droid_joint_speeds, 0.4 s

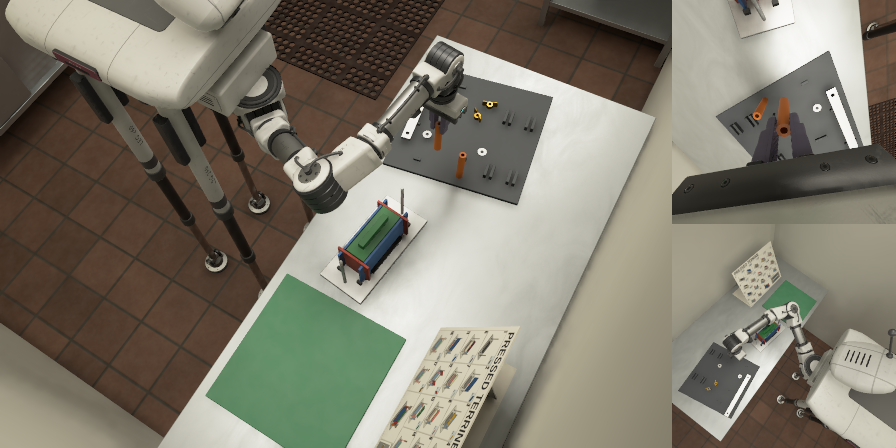R joints 35 110 -73 110 114 -98 -3, 630 179 205, 2 0 -100, -99 13 -2, 16. Torso joints 627. Base. Camera 964 -615 1416, -30 33 -89, 85 53 -9

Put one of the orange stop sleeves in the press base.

[0.60, 0.01, 0.29, 0.14, 0.16, -0.18, -0.38, 0.91, 0.000, 0.000, 0.000, 0.000]
